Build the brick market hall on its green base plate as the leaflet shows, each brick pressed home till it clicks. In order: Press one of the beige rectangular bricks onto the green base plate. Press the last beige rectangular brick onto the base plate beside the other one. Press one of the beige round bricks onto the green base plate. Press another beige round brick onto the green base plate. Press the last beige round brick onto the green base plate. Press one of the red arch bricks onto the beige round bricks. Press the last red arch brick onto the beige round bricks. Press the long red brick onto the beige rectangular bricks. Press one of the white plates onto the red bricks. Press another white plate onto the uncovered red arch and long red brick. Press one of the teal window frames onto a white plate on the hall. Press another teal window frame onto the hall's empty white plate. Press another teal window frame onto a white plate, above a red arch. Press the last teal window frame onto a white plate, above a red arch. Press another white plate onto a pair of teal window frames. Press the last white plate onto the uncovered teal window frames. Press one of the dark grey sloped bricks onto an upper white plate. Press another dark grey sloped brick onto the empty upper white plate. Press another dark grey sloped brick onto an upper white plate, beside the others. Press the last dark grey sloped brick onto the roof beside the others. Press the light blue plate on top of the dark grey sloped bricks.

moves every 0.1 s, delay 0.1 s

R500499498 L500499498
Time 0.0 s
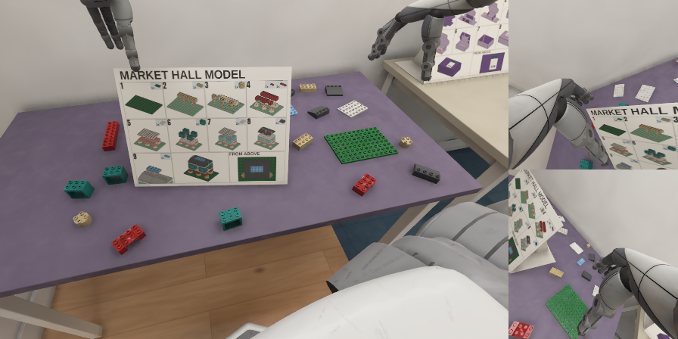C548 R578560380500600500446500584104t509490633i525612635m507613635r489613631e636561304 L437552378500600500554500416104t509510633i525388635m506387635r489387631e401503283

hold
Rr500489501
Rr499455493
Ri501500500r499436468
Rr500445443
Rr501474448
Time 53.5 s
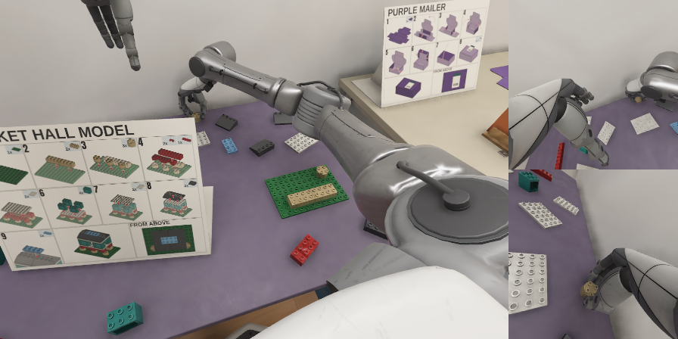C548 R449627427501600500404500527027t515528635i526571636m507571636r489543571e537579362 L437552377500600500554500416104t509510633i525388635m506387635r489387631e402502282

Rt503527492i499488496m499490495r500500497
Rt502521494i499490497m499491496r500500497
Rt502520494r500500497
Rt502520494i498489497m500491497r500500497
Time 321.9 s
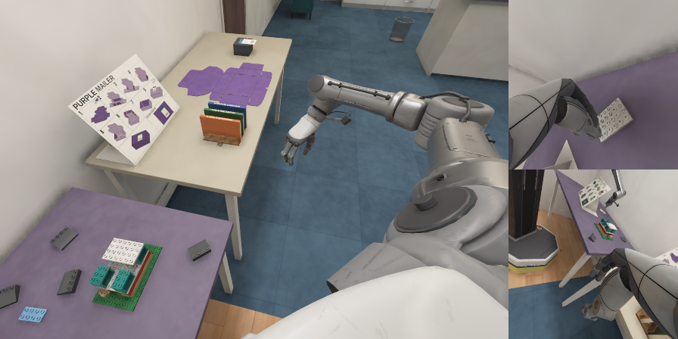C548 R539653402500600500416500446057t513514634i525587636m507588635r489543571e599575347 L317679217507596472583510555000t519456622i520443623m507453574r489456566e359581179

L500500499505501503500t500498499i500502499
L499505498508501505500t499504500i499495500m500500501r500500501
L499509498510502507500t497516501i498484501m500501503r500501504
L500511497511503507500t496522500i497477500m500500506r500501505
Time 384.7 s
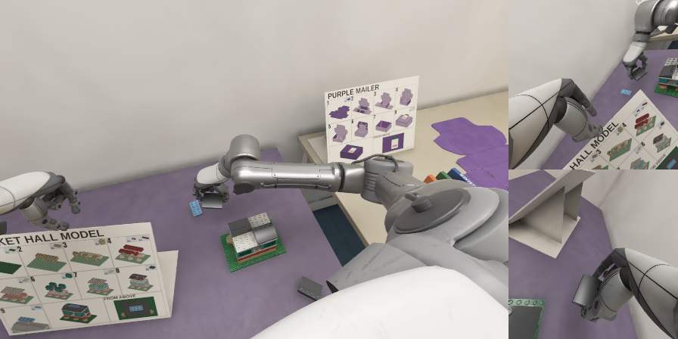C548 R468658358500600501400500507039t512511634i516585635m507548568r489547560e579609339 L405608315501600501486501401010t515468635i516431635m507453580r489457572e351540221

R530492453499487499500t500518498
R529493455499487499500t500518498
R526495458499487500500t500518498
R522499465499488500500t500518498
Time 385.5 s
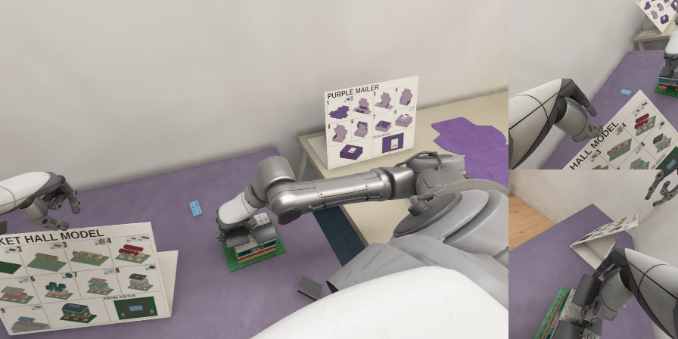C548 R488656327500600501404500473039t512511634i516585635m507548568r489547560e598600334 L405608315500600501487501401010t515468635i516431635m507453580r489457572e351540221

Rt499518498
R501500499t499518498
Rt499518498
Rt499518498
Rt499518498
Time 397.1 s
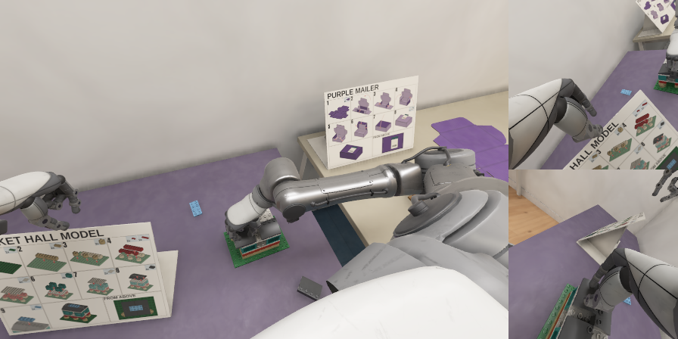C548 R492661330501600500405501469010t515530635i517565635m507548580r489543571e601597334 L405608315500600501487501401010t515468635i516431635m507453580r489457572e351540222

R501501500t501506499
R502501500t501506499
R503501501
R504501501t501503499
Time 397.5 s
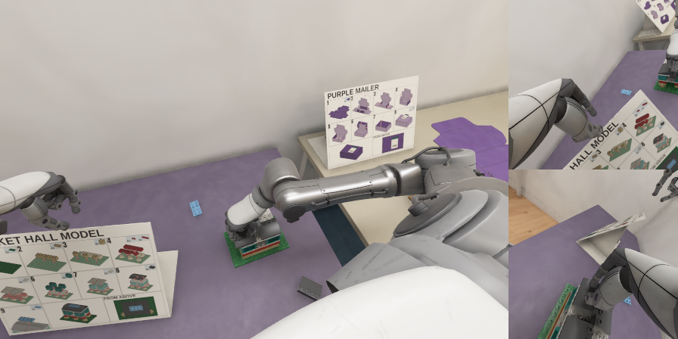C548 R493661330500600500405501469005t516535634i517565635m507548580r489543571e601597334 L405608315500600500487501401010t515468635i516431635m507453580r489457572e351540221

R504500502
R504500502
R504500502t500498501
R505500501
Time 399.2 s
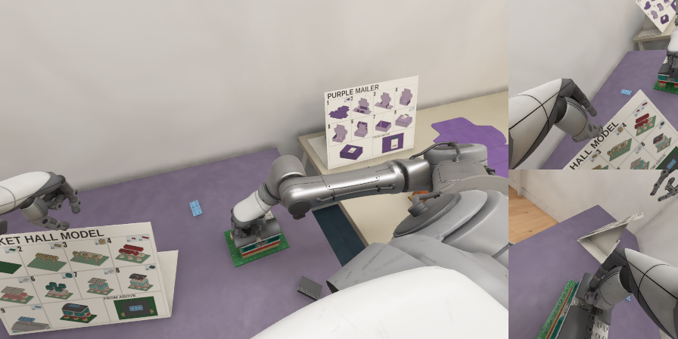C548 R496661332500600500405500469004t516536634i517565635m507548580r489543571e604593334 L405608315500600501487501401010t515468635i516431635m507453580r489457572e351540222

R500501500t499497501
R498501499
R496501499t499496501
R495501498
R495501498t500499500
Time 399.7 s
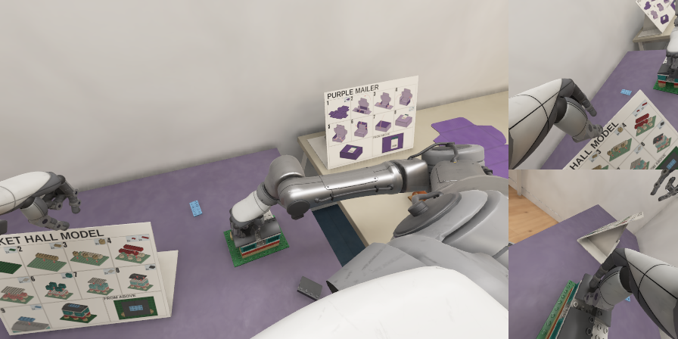C548 R495661332500600500405500469007t516533635i517565635m507548580r489543571e604594334 L405608315500600501487501401010t515468635i516431635m507453580r489457572e351540222

R494502498
R494502498t501503499
R494501497t501505499
R495501498t501506499
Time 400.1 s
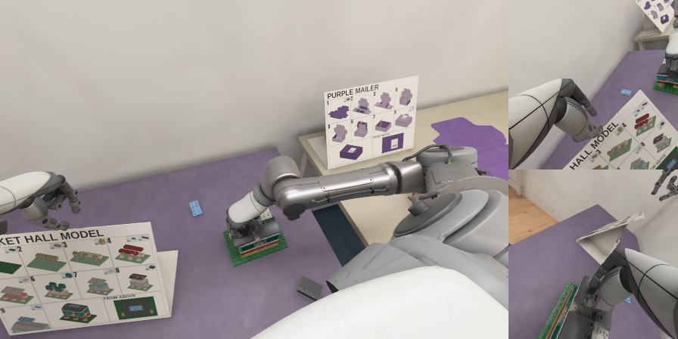C548 R493661332501600500405501469009t515531635i517565635m507548580r489543571e602596335 L405608315500600501487501401010t515468635i516431635m507453580r489457572e351540222

R496501498t501505499
Rt501505499
hold
R501500500
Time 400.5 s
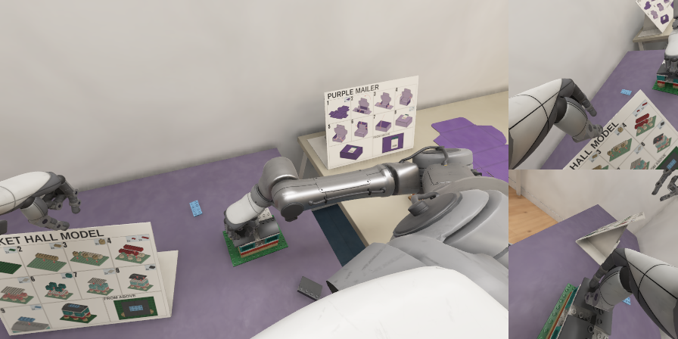C548 R492661331501600500405501469004t516536634i517565635m507548580r489543571e601597334 L405608315500600501487501401010t515468635i516431635m507453580r489457572e351540221

R503500501t500503499i500498499
R504500502t500506498i501494498m500499497r500500497
R504500502t500505498
R503499501t500506499i501494499m500500496r500500497
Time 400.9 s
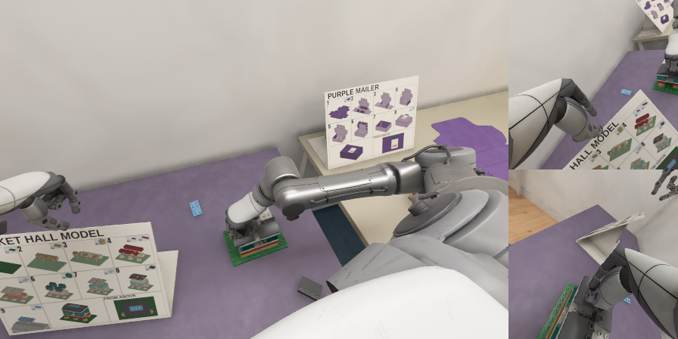C548 R493662332500600500405500469000t517541633i518561634m507547579r489543570e601596334 L405608315500600501487501401010t515468635i516431635m507453580r489457572e351540221

R503499501t500504499i501496499m500500497r500500497
R504499501t499503499m500500497r500500497
R504499501t498492502i498508502m500500502r500500504
R504499501r500500505
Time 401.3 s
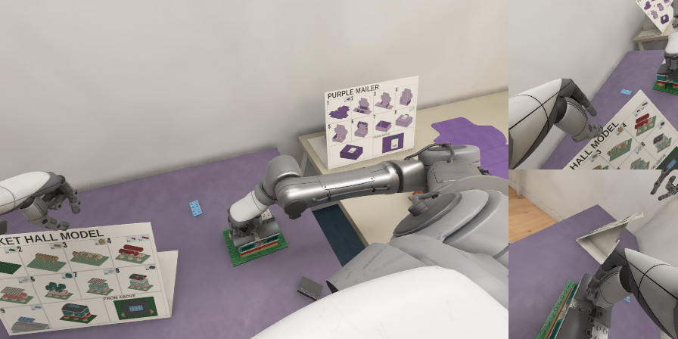C548 R494662333500600500405500469000t518544632i518558633m507547575r489543566e603595334 L405608315500600501487501401010t515468635i516431635m507453580r489457572e351540221

R504500502
R504500502t499495501m500500502
R504501501t499496501m500500502
Ri500502501
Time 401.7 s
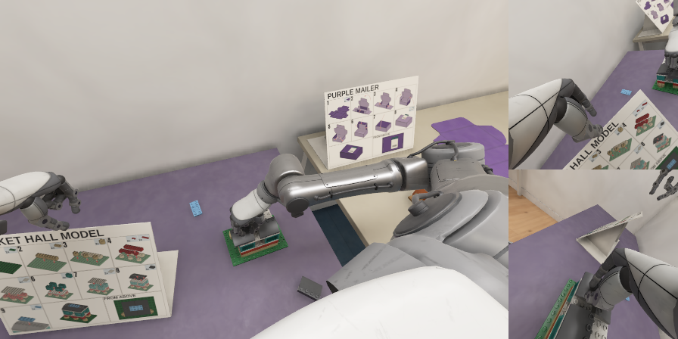C548 R495661334500600500405500469004t516536634i517565635m507547579r489543571e604593335 L405608315500600501487501401010t515468635i516431635m507453580r489457572e351540222

R501501500t500500501i500501501
Rt500501500
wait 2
R501499500
R500497500t500499500i499502500
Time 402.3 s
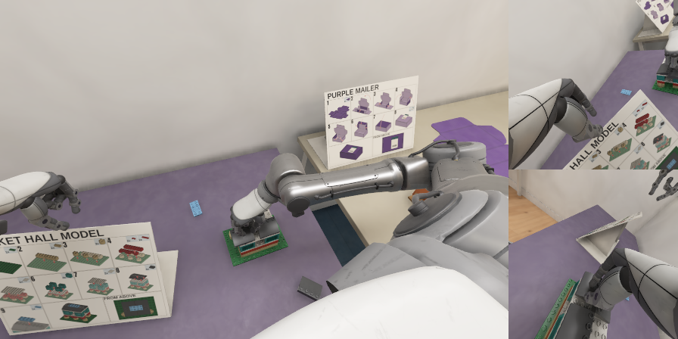C548 R496661334500600500405500469005t516536634i517566636m507547580r489543571e604593335 L405608315500600501487501401010t515468635i516431635m507453580r489457572e351540222

R498496499t499496500i499505500
R496495497500501500500t499492500i499507500
R494496497t499490500i500510500
R493498497t498489500i500511500
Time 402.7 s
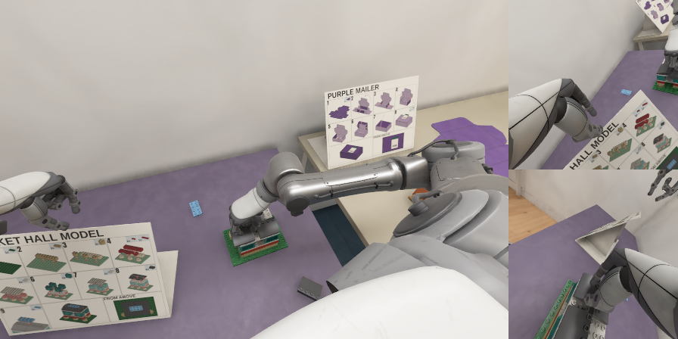C548 R495660333500600500405500470013t515530634i516571636m507548580r489543571e604593335 L405608315500600500487501401010t515468635i516431635m507453580r489457572e351540221

R492499498t498489500i500511500
R493499498t498488500i500511500
R495499498t498488499i500511499
R497499498t498489499i500511499
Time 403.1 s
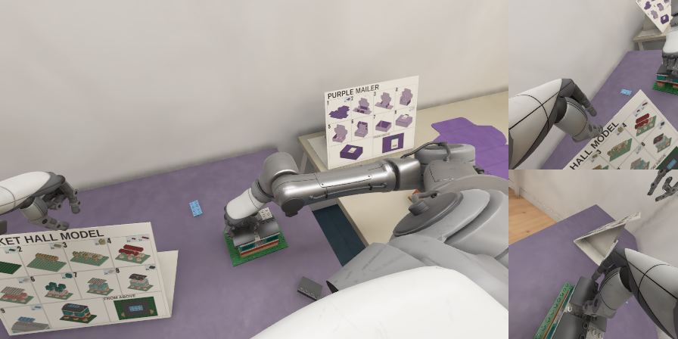C548 R491659333500600500405500470033t513517635i516585636m507547580r489543571e601595335 L405608315500600500487501401010t515468635i516431635m507453580r489457572e351540221

R499499498
Ri500504500
hold
hold
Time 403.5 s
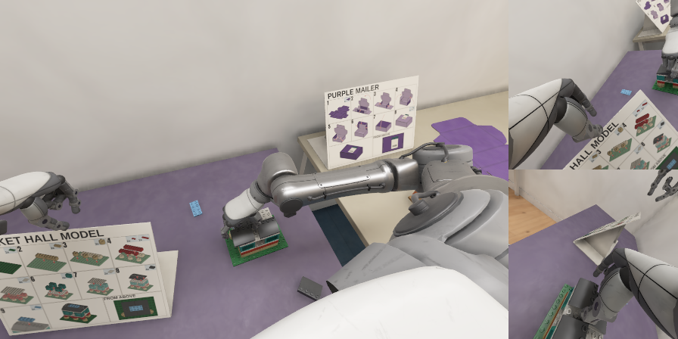C548 R491659333500600500405500470047t512508634i516594635m507547580r489543571e600596336 L405608315500600501487501401010t515468635i516431635m507453580r489457572e351540221

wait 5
R500500499
R500501499
R500503499
R500504499
R500504499
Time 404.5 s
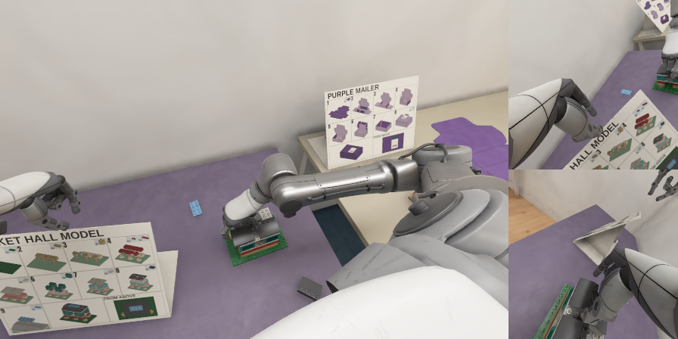C548 R491660333500600500405500470047t512508634i516594635m507547580r489543571e600596335 L405608315500600500487501401010t515468635i516431635m507453580r489457572e351540221

hold
hold
hold
R501501499
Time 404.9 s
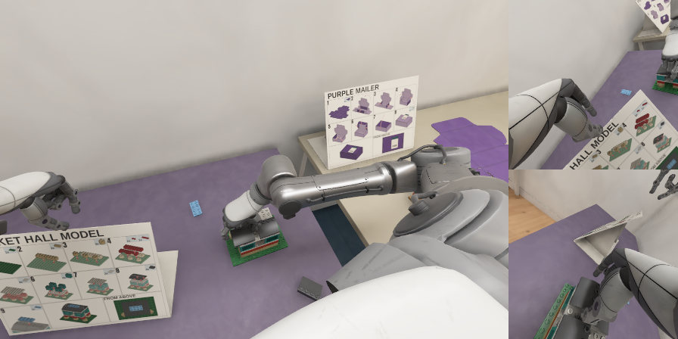C548 R491661333500600500405500470047t512508634i516594635m507547580r489543571e600597335 L405608315500600500487501401010t515468635i516431635m507453580r489457572e351540221

R501502499
R501504499
R500506500
R500505500
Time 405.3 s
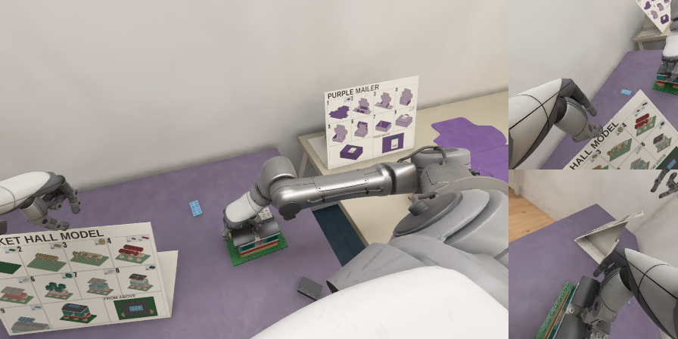C548 R491663333500600500405500470047t512508634i516594635m507547580r489543571e600597335 L405608315500600501487501401010t515468635i516431635m507453580r489457572e351540221

R500503499
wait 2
Ri500498500
Ri500494500
hold
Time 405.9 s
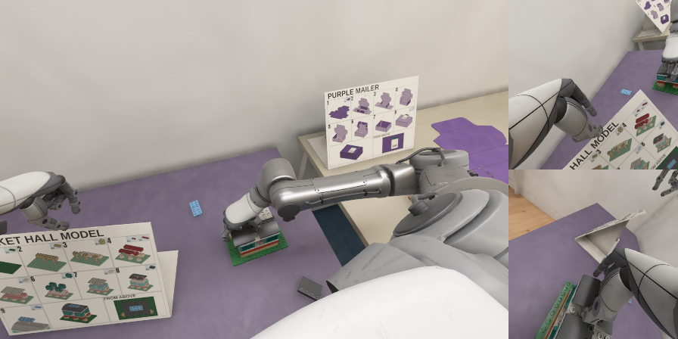C548 R491664333500600500405500470046t512509634i516594635m507547580r489543571e600598334 L405608315500600501487501401010t515468635i516431635m507453580r489457572e351540221

Ri500494500
Ri500495500
Ri500495500
Ri500495500
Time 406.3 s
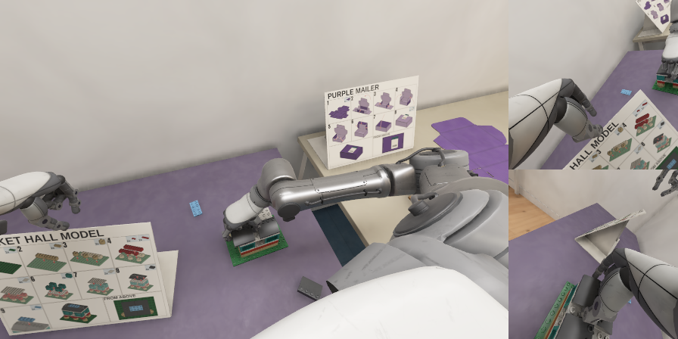C548 R491664333500600500405500470042t512509634i516587635m507547580r489543571e600598334 L405608315500600501487501401010t515468635i516431635m507453580r489457572e351540221

Rt500504500i500496500
Rt501512500i501491499m500500497r500500497
Rt501519499i501485498
Rt501519499i502484498m500500496r500500497
Rt501519499i502483498m500500497r500500497
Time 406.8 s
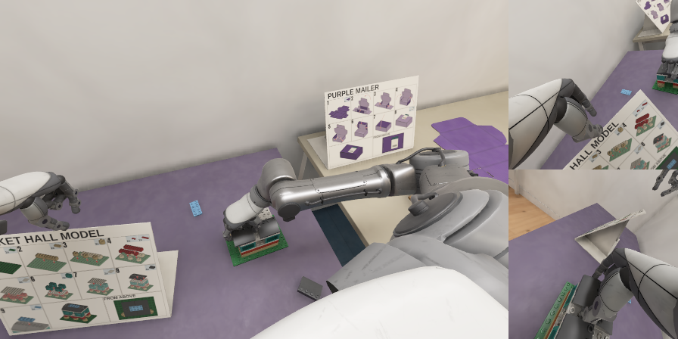C548 R491664333500600500405500470040t512510634i516585635m507548578r489544569e600598334 L405608315500600500487501401010t515468635i516431635m507453580r489457572e351540221

Rt501518498i502483497m500500497r500500497
R500498499t501518498m500500497r500500497
R500496499t501518498m500500497r500500497
R500495499t501518498m500500497r500501497
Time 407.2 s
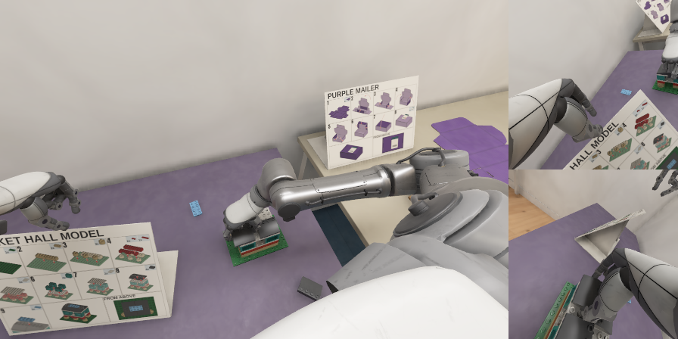C548 R491664333500600500405500470039t512510634i517584635m507548574r489544566e600598334 L405608315500600500487501401010t515468635i516431635m507453580r489457572e351540221

R500494499t501518499m500500497r500501497
Rt501518499m500500497r500501497
Rt501518499m500500497r500501498
R501498499t501519498m500501497
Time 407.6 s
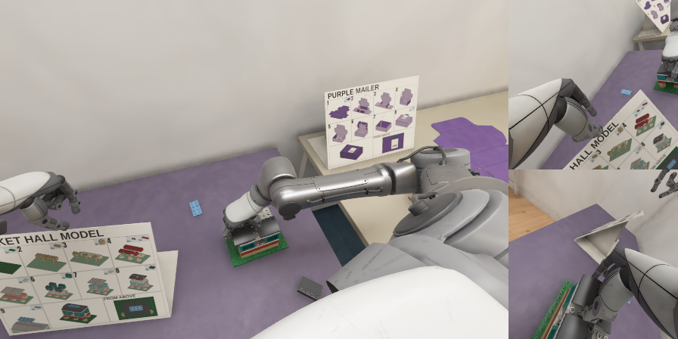C548 R491663333500600500405500470039t512510634i517584635m507548571r489545562e600598335 L405608315500600500487501401010t515468635i516431635m507453580r489457572e351540221

Rt501519498r499502499
Rt501519498
Rt501519498
Rt501518498 Li500499500
Rt501518498 Lt502491499i499487502m499500506r500500501
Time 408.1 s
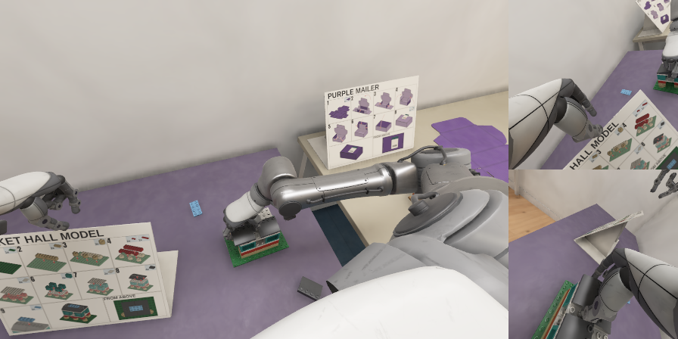C548 R491663333500600500405500470040t512510634i517584635m507549568r488547560e600597335 L405608315500600500487501401010t515468635i516431635m507453580r489457572e351540221

Rt501518498 Lt505470495i500460498m498489534r500499519
Rt501518498 Lt511446482i507431483m496443555r497475550
Rt501518498 Lt513439469i508434474m497395533r493421552
Rt502518499 Lt510456473i510454473m499393497r492391516
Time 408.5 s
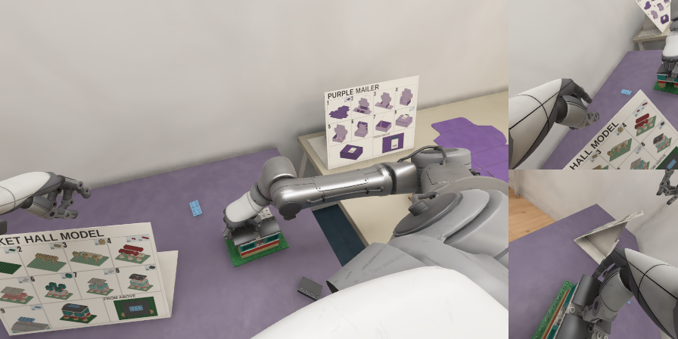C548 R491663333500600500405500470040t512510634i517584635m507549568r488547560e600597335 L405608315500600500487501401013t522431627i519379629m504426629r488449608e351540221

Rt502518499 Lt505479483i508479483m502433475r495412485
Rt502518499 Li505495495m502487491r500468485
Rt502519498 Lt501497497i503505505m501509507r501496497
Rt502519498 Lt500503500i502514512m500554523r502531517
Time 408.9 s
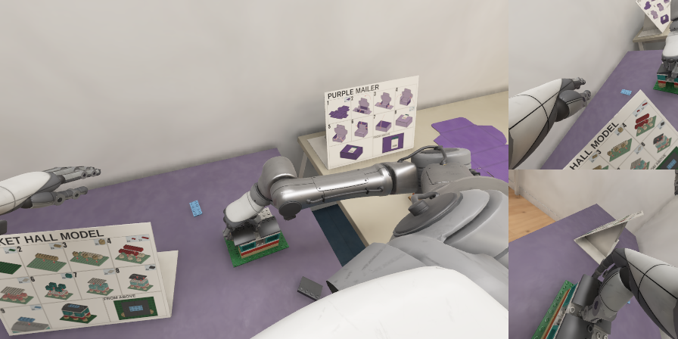C548 R491663333500600500405500470040t512510634i517584635m507549568r488547560e600597335 L405608315500600500486501401038t530399604i528348608m505341617r482351612e351540221

Rt502519498 Lt499507499i502525519m501601496r505583508
Rt502518498 Lt498514499i502522515m501602453r507605465
Rt502518498 Lt498514499i502515509m500564437r506576439
Rt502518498 Lt498510500i500511505r503528443
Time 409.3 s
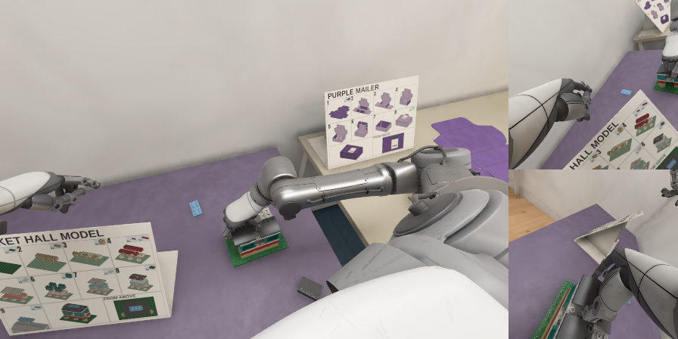C548 R491663333500600500405500470040t512510634i517584635m507549568r488547560e600597335 L405608315500600500487501401000t528407602i531373627m505452601r488450606e351540221

Rt502518499 Li500507503
Rt502518499 Lt500502500r500499491
Rt502518499
R500499499t502518498 L504500498t500500499m500500497
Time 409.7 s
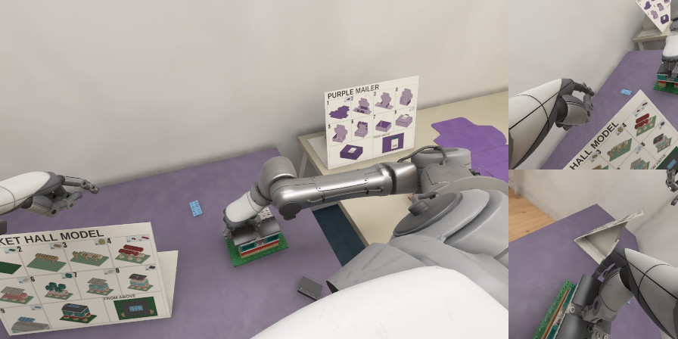C548 R491663333500600500405500470040t512510634i517584635m507549568r488547560e600597335 L405608315500600500487501401000t527414602i531381631m505458576r490460564e351540221

R500500499t502518498 L509501496500500499500t500501500
R500501499t502518498 L518504493500501498500
R500502499 L526506491500501497500m501500497
R500502499 L534508488500501497500
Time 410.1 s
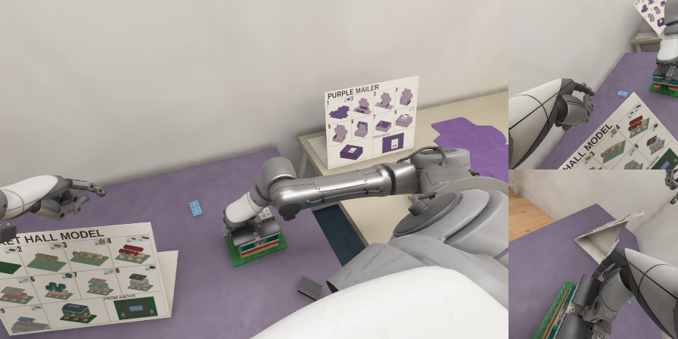C548 R491663333500600500405500470040t512510634i517584635m507549568r488547560e600598335 L410610313503600500486501401000t527415601i531381631m505457574r489460563e351541222

R501501499 L541511486499502496500
R501500499 L546512485499502495500m500500497
L547512485500502495500
L547512484500502495500
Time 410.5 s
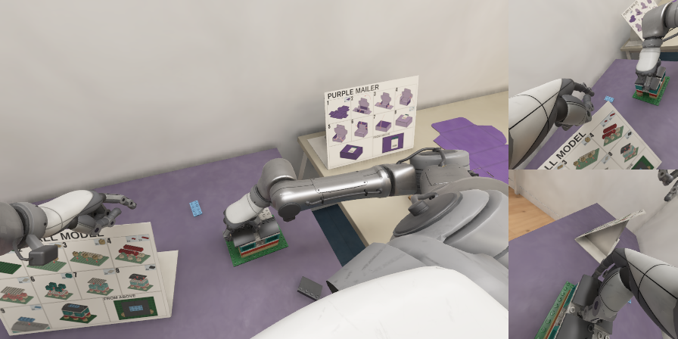C548 R491664333500600500405500470040t512511634i517585635m507549568r488547560e600598334 L428614308509600500484501401000t527415601i531381631m506457573r489460563e352546229

L548512484499502495500
L547512484499502495500m500500497
L547513484499502495500
R500499499 L546513484499502495500
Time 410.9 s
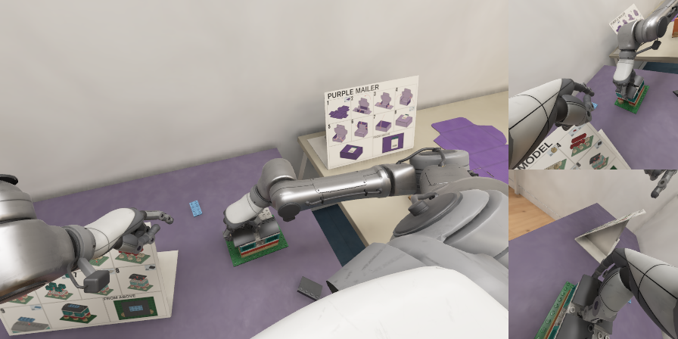C548 R491664333500600500405500470040t512511634i517585635m507549568r488547560e599598334 L449620302516599498481501402000t527415602i531381631m505457571r489460563e356557241

L544514485499502495500
L538519487500501496500
L531525490500501497500
L522532493500501498500
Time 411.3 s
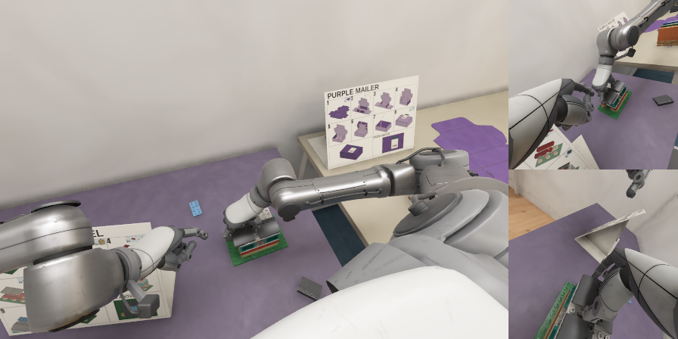C548 R491664333500600500405500470040t512511634i517585635m507549568r488547560e599598334 L467628296522597497479502402000t527415602i531381631m505457571r489460563e364572252

L513539496
L506544498
L503547500
L501548500
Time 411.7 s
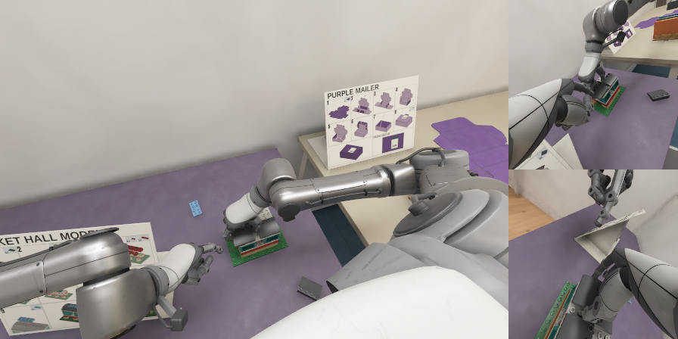C548 R491664333500600500405500470040t512511634i517585635m507549568r488547560e599598334 L472645295523597496478501402000t527415602i531381631m505457571r489460563e369587252

L501548500
L501547501
L502544503
L504539506
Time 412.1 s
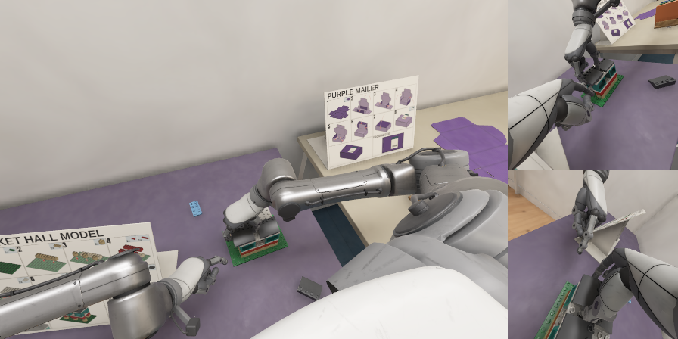C548 R491664333500600500405500470040t512511634i517585635m507549568r488547560e599598334 L473666297523597496478501402000t527415602i531381631m505457571r489460563e373598247

L505535508
L507528510
L508523512
L508517511
